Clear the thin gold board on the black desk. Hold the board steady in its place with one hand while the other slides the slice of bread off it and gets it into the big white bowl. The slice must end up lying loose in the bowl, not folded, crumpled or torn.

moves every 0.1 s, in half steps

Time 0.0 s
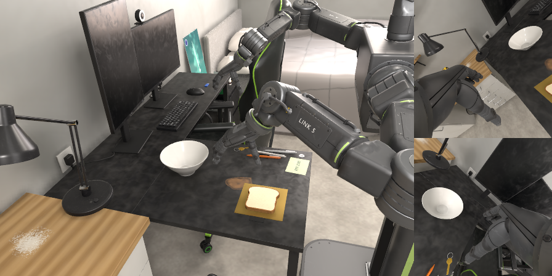C531 R514619529500600500405500530081t513490603i518589604m503590605r489590602l476588586e591565575 L515616413500600500595500470081t513510603i518411604m503410605r489410602l476412586e579584343

R502498501 L502498501
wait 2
Re498502499 Le497510501
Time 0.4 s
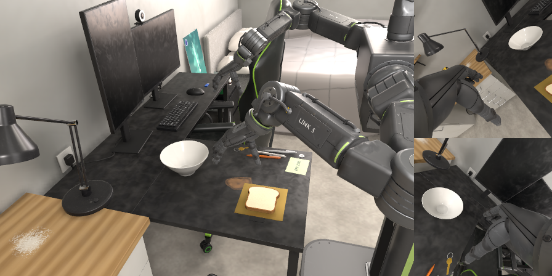C531 R514619529500600500405500530081t513490603i518589604m503590605r489590602l476588586e591565575 L515616413500600500595500470081t513510603i518411604m503410605r489410602l476412586e579584343

hold
L504498501e496518505
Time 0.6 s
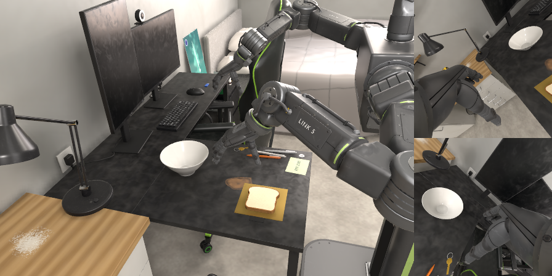C531 R514619529500600500405500530081t513490603i518589604m503590605r489590602l476588586e591565575 L515616413500600500595500470081t513510603i518411604m503410605r489410602l476412586e578585343

Le494522504
Le494528504
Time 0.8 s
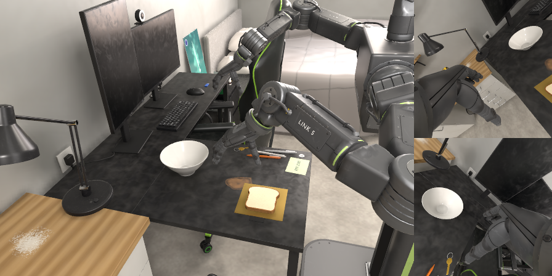C531 R514619529500600500405500530081t513490603i518589604m503590605r489590602l476588586e591565575 L515616413500600500595500470081t513510603i518411604m503410605r489410602l476412586e578587343

Lm500501500r500501500e493536506
R513512490500494500500 L507510509500508500500t500494501i500506501m500506500r500506500l500504502e492538510
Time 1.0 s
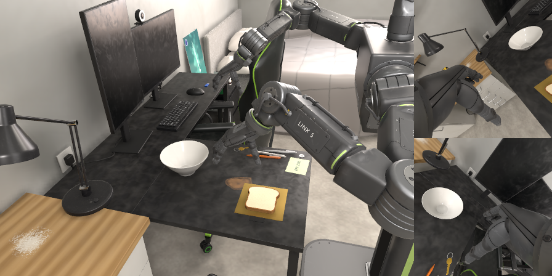C531 R514619529500600500405500530081t513490603i518589604m503590605r489590602l476588586e591565575 L515616413500600500595500470081t513510603i518411604m503411605r489410602l476412586e578591344

R527530474498486499500 L516528526499522497500t500489501i500511501m500512500r500512500l500509504e490522509
R542548461498480499500 L521544540498534495500t500488501i500513501m500512500r500512500l500508504e491494501
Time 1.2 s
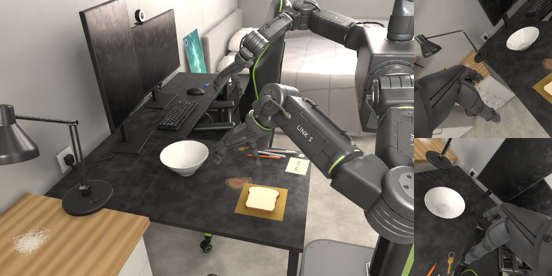C531 R515621527500600500404500527081t513490603i518589604m503590605r489590602l476588586e591566575 L516618414501600500594499465076t513505604i518417605m503416605r490416602l476416588e577594344

R549554453499476497500 L526552549498540493500t500488500i500511500m500512500r500512500e487470501
R552558450499474497500 L526554549498540493500t500495500i500502500m500501500r500506500l500505502e483492506
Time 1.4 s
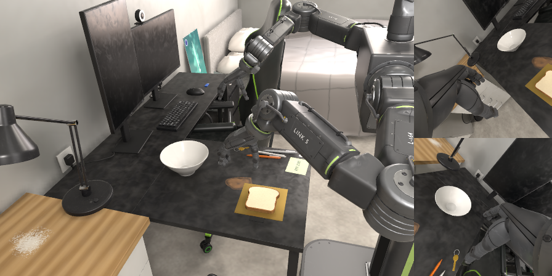C531 R519626523501600500402501520081t513490603i518589604m503590605r489590602l476588586e591568576 L518623419503600499589497454061t513498605i518425606m503424605r490424602l476420590e576591344

R551558447497474497500 L528556550498542493500t501480499i500509500m500505500r500506500l501507502
R551560447497474497500 L527556552498542493500t500497500i500503500m500504500l500507501
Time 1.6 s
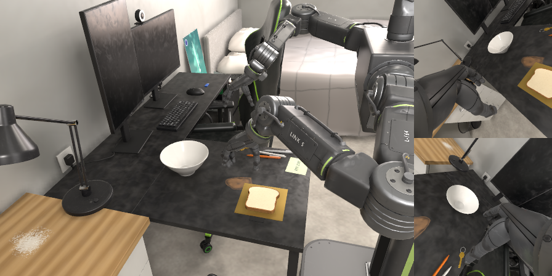C531 R524631518502600500401502512081t513490603i518589604m503590605r489590602l476588586e591570576 L520628423505600497583495444054t513492605i518427606m503425605r490427602l477424591e574593345

R551560447497474497500 L526558553498544493500t500488499i500506500
R552560450499472497500 L525558555498544495500t499505500i500500499m500503500l500501500
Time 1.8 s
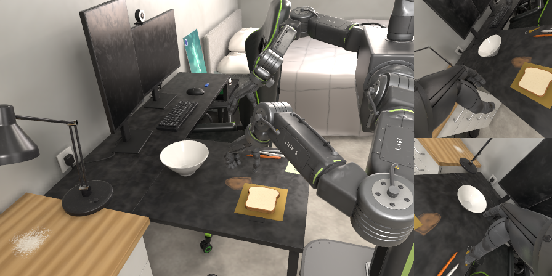C531 R528637514503600499400503504081t513490603i518589604m503590605r489590602l476588586e590573576 L522633427507600496574492434045t513487605i518431606m503429605r490429602l477428592e572601348

R553558448499472497500 L528558554498544495500
R553560448497472497500e485530490 L530556555496544494500i500499500
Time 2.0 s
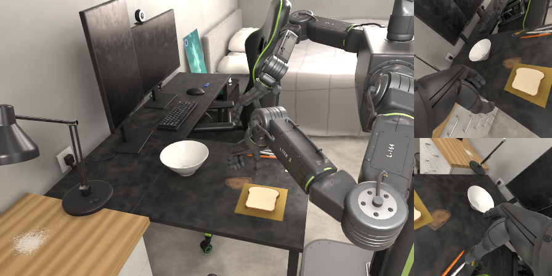C531 R533642509503600500400503495081t513490603i518589604m503590605r489590602l476588586e589576576 L524639432508600494564491424045t512488604i518431605m503430605r490430602l477428592e569607352

R553560448497474497500 L528558554496544494500t500503500
R551560447499474497500 L528558554495544496500
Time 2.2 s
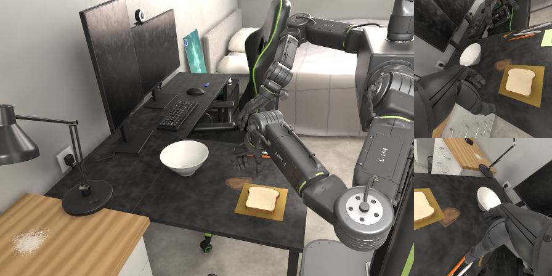C531 R537648505505600499401504487081t513490603i518589604m503590605r489590602l476588586e588579575 L527644437509599491553488416048t512490605i518430605m503430605r490430602l477428592e567613356

R551560447500474496500 L528558554495544496500
R551560447500474496500 L528556554495542496500
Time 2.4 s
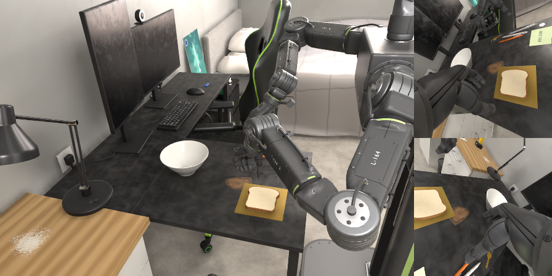C531 R542653500505600500402505479081t513490603i518589604m503590605r489590602l476588586e586583573 L529649442509599489541486410048t512491604i518430605m503430605r490430602l477428592e565618360

R553560448500474496500 L528558554493542495500
R553560448499472497500e479542477 L528558554493542497500
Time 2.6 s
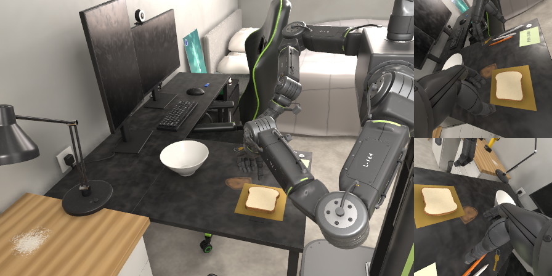C531 R546658495507600500404507472081t513490603i518589604m503590605r489590602l476588586e584587571 L531654446509599486529484406048t512491604i518430605m503430605r490430602l477428592e563622365

R551560447499472497500e478542474 L528558554494544498500
R551560447499474497500e478544470 L528558554494544498500
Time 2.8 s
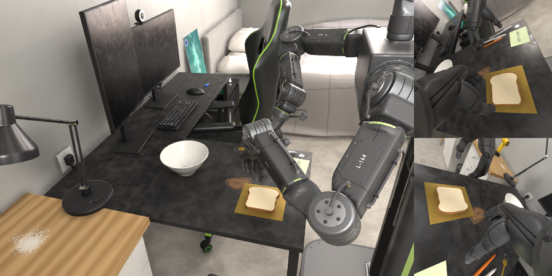C531 R551664491508600501407507463081t513490603i518589604m503590605r489590602l476588586e582590569 L533660451508598482516481403048t512491604i518430605m503430605r490430602l477428592e561626370

R551558447499474497500 L528558554494544498500e473524556
R551558447499474497500 L528556554494544500500e464506552
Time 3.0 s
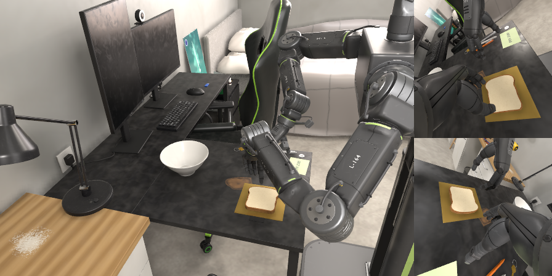C531 R555669486508600501410508456081t513490603i518589604m503590605r489590602l476588586e580595566 L535665456506598479502479402048t512491604i518430605m503430605r490430602l477428592e559629375

R551558447500474496500 L529556552494542500500e459494550
R548556450500474496500 L528552550494540500500e460492551
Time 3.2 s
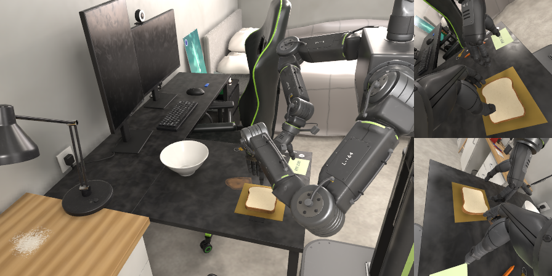C531 R560674482509600502414509449081t513490603i518589604m503590605r489590602l476588586e579599563 L537670461503597477489477403048t512491604i518430605m503430605r490430602l477428592e556629379

R546554454501476498500 L525550545494538500500e465494551
R536538465500482500500 L519536533496528500500e473496541
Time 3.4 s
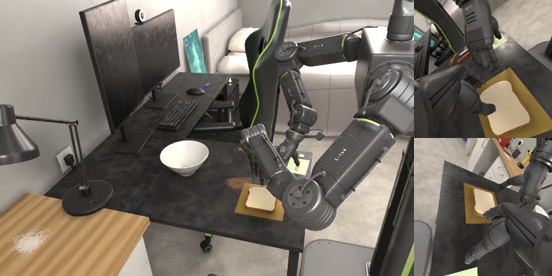C531 R564679477510599503419510443081t513490603i518589604m503590605r489590602l476588586e577603559 L539675465501597474478475406048t512491604i518430605m503430605r490430602l477428592e552628384

R521520480 L512520520e485498522
R509506493
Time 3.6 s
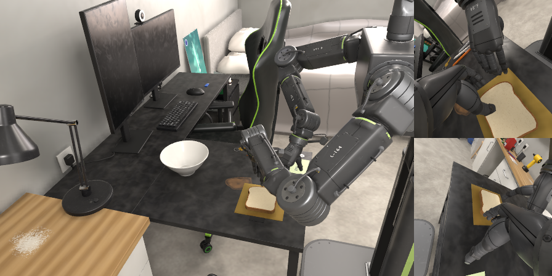C531 R566682475510599504421510440081t513490603i518589604m503590605r489590602l476588586e577605557 L540678467499596473472474408048t512491604i518430605m503430605r490430602l477428592e551628386

hold
hold
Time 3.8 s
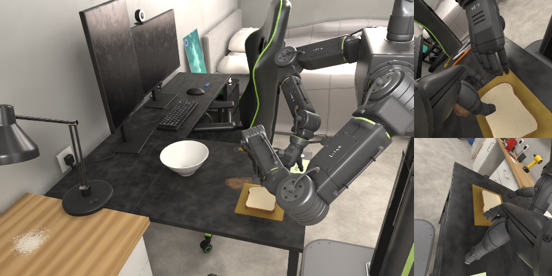C531 R566682475510599504421510439081t513490603i518589604m503590605r489590602l476588586e577606557 L540678467499596473472474408048t512491604i518430605m503430605r490430602l477428592e550628387

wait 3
L503498499
hold
hold
L504500501
